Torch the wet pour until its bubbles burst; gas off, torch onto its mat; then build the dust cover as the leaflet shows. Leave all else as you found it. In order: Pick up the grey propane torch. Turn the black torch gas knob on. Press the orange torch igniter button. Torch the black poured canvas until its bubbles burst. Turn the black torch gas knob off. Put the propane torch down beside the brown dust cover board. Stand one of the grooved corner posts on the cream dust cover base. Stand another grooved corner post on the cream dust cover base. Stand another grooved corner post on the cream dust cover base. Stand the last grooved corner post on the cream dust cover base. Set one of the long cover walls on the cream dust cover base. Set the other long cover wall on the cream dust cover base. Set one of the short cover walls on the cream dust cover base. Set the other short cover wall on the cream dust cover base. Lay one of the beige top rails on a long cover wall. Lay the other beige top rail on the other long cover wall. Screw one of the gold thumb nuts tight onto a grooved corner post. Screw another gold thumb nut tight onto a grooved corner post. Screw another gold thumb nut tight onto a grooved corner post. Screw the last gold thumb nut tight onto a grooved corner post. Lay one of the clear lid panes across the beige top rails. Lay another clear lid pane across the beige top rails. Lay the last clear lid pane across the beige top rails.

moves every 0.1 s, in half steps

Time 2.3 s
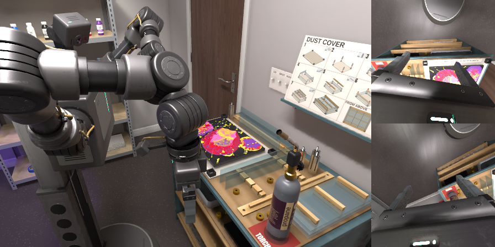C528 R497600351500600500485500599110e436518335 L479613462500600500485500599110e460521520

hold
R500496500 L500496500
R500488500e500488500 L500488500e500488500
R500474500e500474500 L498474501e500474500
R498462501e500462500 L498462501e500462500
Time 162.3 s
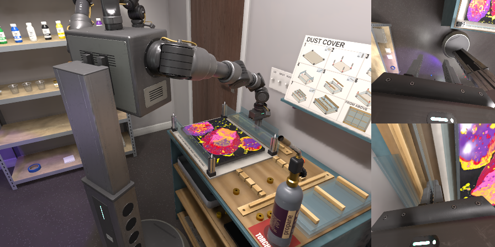C528 R598670545500600500409500459004e554575506 L433569602500600500530500405050e373483592

R501452497
R501430496
R503404497
R502390495501498502500
R498386488501494502500
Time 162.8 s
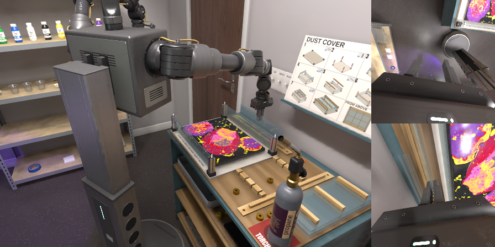C528 R598651545500600500409500458004e567559497 L433569602500600500530500405050e373483592

R491394480500488500500e548414441
R478418459500476500500e550412430
R465446436501462502500e548426412
R453470412501450504500e546454393
R446484396502440506500e541470385
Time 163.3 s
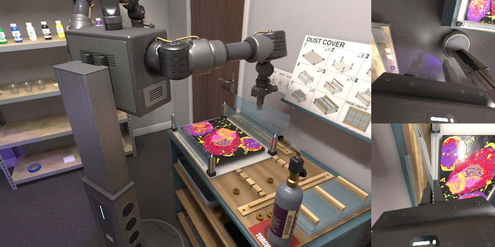C528 R592632532500600501424501435004e581540476 L433570602500600500530500405050e373483591

R441494389502434506500
R439494388501432504500
R436498387499432504500
R437496388499432504500
R440498392499432504500
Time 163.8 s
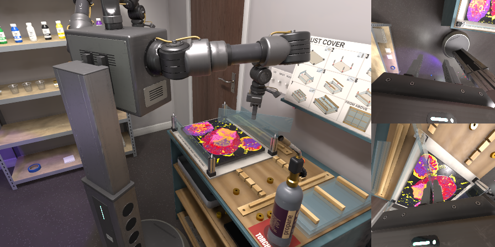C528 R576630503497600501474501403004e586537447 L433569602500600500530500405050e373483592

R444500397499432504500
R454506414498434505500e498500437
R465512436498438505500e496500463
R479516463498448505500
R490514484499462503500
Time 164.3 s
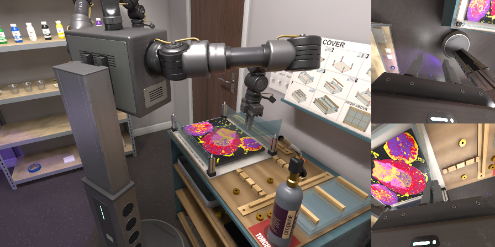C528 R566632483493600498531500405004e586538432 L433569601500600500530500405050e373483592

R496510495499478503500
R497506499498490501500
hold
hold
R500498500
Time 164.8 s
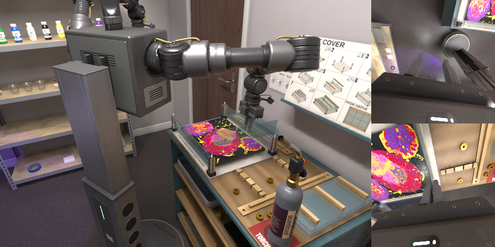C528 R565634483493600496541499409004e586539433 L433569602500600500530500405050e373483592

hold
hold
R500504500
R499512498
R499524498
R502530499
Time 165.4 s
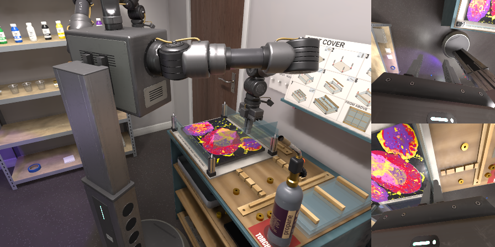C528 R565637483493600496541499409004e586540434 L433569602500600500530500405050e373483592

R502528499
R503520501502500499500
R503514501
R503510501501500497500
R500512500502500495500
